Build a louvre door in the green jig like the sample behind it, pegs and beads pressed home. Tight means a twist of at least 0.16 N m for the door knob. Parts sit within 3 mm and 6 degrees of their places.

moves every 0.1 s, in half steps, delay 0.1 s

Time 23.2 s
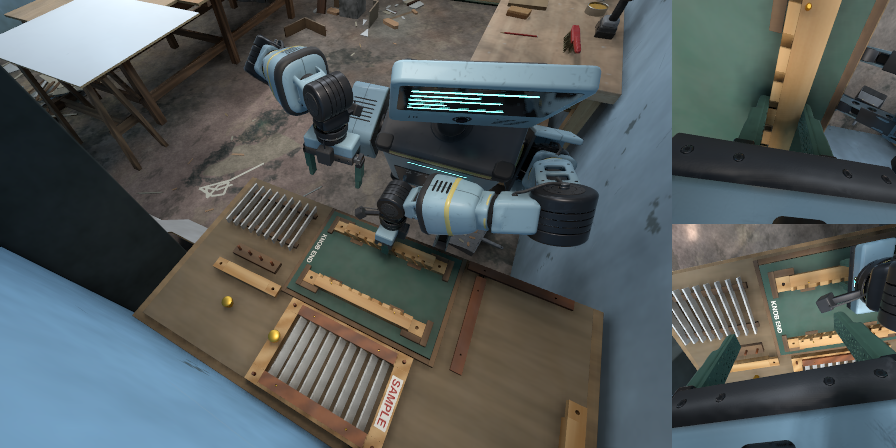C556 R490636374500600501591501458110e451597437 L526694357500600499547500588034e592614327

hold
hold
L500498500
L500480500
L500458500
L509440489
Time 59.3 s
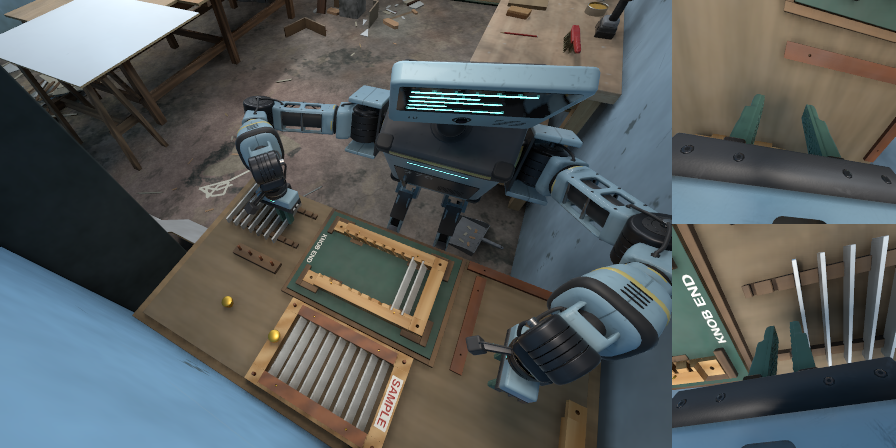C556 R450686380504600499411504546016e430645453 L570670270501600500546500589045e632624314

R484522510
R496506502500500503500
R500500500
hold
R500506500
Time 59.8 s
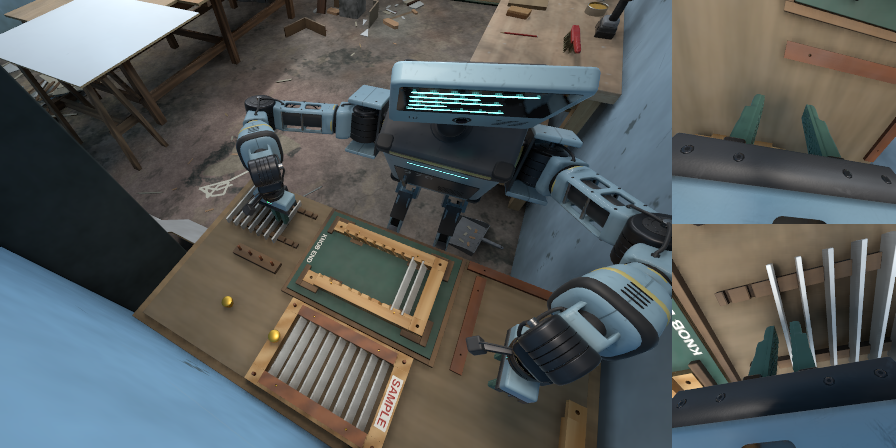C556 R446690382500600500411500546016e430647456 L570670270501600500546500589045e632624314

R500516500
R500526500502500501500
R500526500
R500520500
R500510500
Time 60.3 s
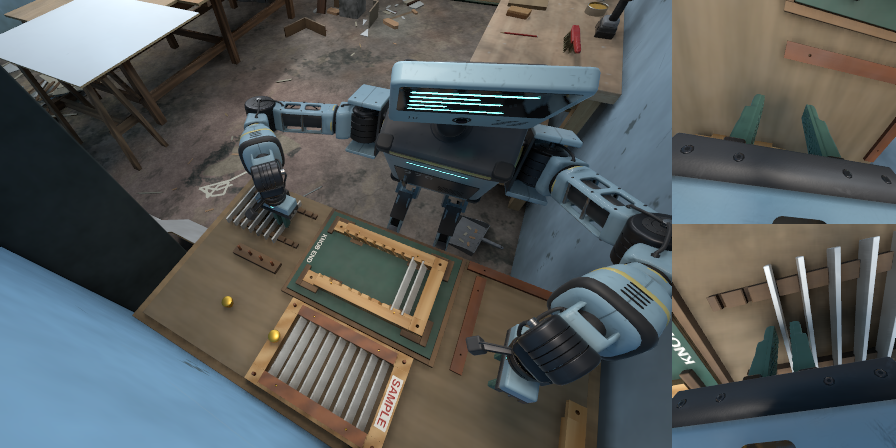C556 R446695382499600501411499546016e430648456 L570670270501600500546500589045e632624314

hold
hold
R500500500500500500484
hold
hold
hold
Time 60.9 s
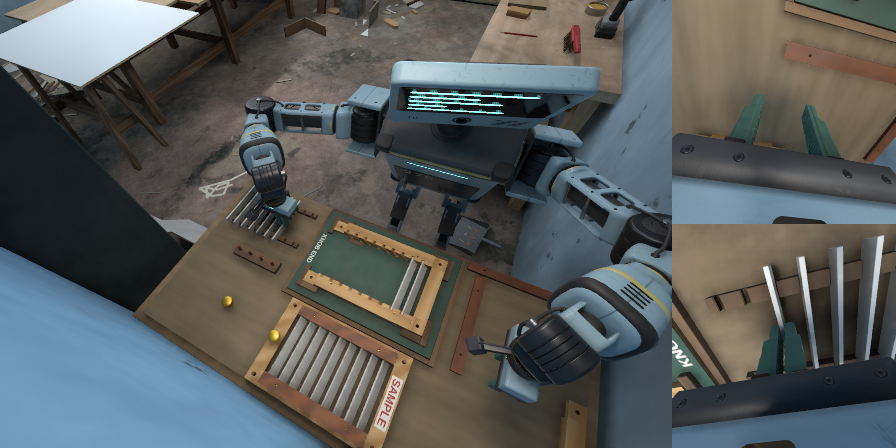C556 R446696382499600501411499546004e430649456 L570670270501600500546500589045e632624314

R500494500
R500480500e502490501
R507464495500500497500e501486493
R521454484498500493500e500482482
R544454469495500488500
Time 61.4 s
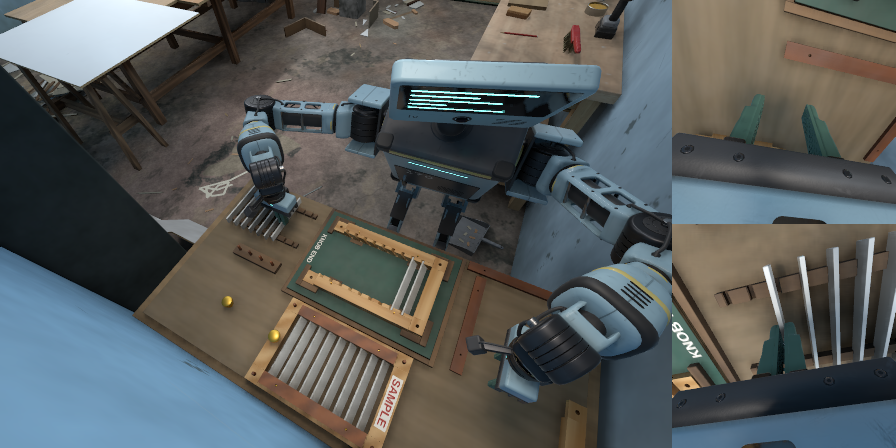C556 R448691381501600501411500546004e430647456 L570670270501600500547500589045e632623314

R571460450491500482500
R591468435490498478500
R597478430489498475500
R599486429489500473500e503488437
R600492427486500473500e507488435
